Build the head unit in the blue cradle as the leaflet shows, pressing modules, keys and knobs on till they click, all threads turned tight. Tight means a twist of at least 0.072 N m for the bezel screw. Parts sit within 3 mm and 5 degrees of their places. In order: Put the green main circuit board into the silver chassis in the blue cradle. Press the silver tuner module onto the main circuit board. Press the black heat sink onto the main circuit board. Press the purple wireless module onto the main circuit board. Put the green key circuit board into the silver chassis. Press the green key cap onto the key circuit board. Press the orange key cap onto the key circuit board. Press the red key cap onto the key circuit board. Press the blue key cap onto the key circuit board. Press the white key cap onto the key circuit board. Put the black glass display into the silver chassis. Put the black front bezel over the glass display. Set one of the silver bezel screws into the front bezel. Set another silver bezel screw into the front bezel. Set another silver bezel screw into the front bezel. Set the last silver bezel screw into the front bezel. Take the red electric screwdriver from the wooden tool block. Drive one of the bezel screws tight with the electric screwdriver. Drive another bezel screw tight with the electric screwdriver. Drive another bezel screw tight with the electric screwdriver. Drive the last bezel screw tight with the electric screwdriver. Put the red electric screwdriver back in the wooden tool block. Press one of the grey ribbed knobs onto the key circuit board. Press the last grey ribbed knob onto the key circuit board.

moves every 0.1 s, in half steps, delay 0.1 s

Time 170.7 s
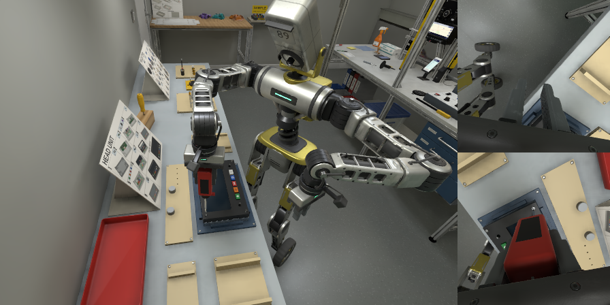C540 R489643380500600500400500505042e486594452 L563657363500600500418500443021e635606364

R500518502
R500516502
R500516500
hold
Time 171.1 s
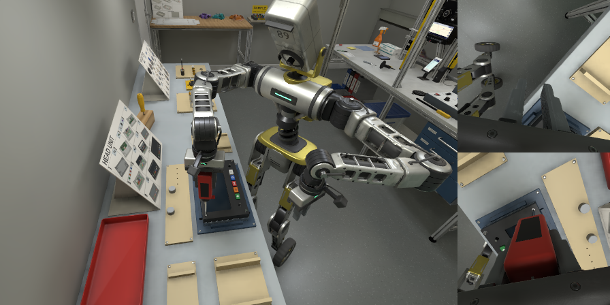C540 R489646381500600500400500505042e485595452 L563657363500600500418500443021e635606364

R500518498
hold
R498518500
hold
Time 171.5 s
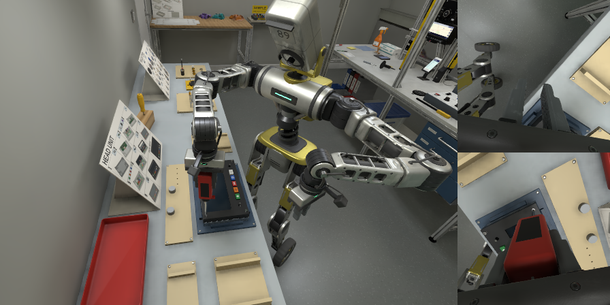C540 R489646381500600500400500505042e485595452 L563657363500600500418500443021e635606364

hold
R500518498
hold
hold
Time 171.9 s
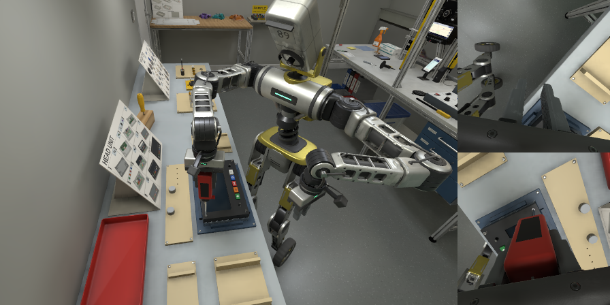C540 R489646381500600500400500505042e485595452 L563657363500600500418500443021e635606364

R498518500
R498520500
hold
hold
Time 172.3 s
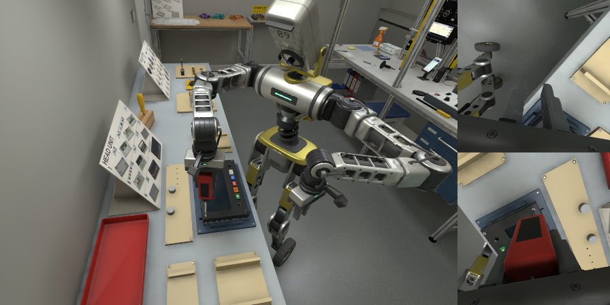C540 R489646381500600500400500505041e485595452 L563657363500600500418500443021e635606364

hold
hold
R500518498
hold
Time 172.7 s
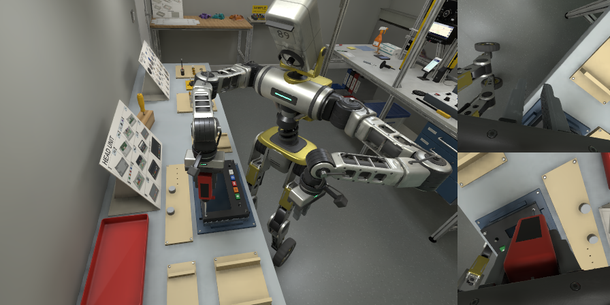C540 R489646381500600500400500505042e485595452 L563657363500600500418500443021e635606364

hold
R498518500
hold
hold
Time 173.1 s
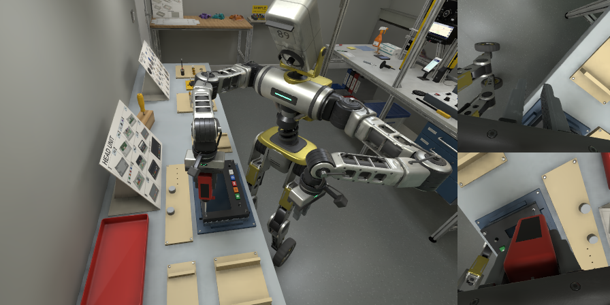C540 R489647381500600500400500504042e485595452 L563657363500600500418500443021e635606364

hold
hold
hold
hold
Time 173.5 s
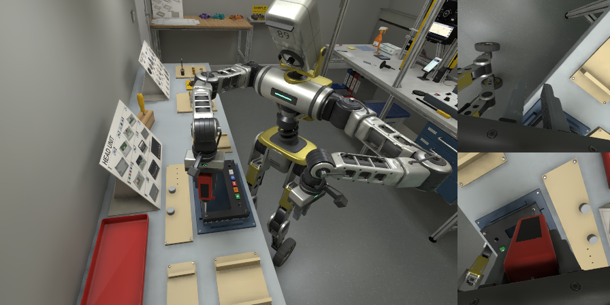C540 R489647381500600500400500505042e485595452 L563657363500600500418500443021e635606364

hold
hold
hold
hold
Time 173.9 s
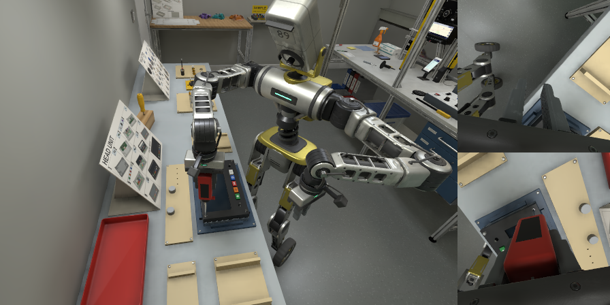C540 R489647381500600500400500505042e485595452 L563657363500600500418500443021e635606364

hold
hold
hold
hold
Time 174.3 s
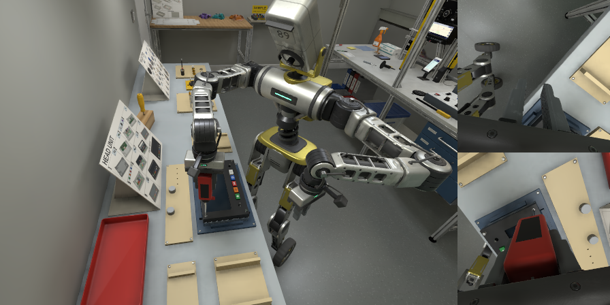C540 R489647381500600500400500505042e485595452 L563657363500600500418500443021e635606364

hold
hold
hold
hold
